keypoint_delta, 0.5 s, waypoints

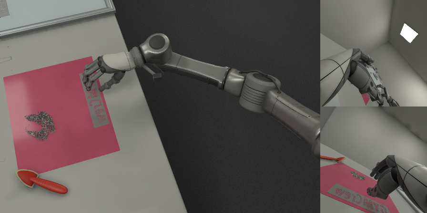R -174 1052 669, -60 75 -28, -73 -66 -18, 34, tips 15 26 134, 25 76 135, 6 76 135, -11 77 131. L -113 909 134, 18 -16 97, 98 10 -16, 104, tips 9 10 133, 25 -112 135, 7 -113 135, -11 -113 131. Camera 1871, 2 87 50, 100 -3 0

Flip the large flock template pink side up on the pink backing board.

R462506495512509515509514507t500500500i500500500m500499500r500500500 L500500500500500500500500500
